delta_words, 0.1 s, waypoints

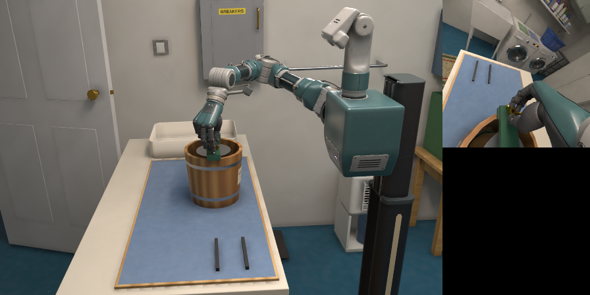R -44 484 1224, -1 100 1, -47 0 -88, 8, tips 15 32 124, 25 56 126, 6 54 125, -10 43 56, -22 42 51. Base. Camera 729, -1 37 93, 100 3 0

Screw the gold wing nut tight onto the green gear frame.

R right 1 down 1 near 2 tipaway 0 close 8t503513496i497488495m500498499r500499500l500500500 B500500500
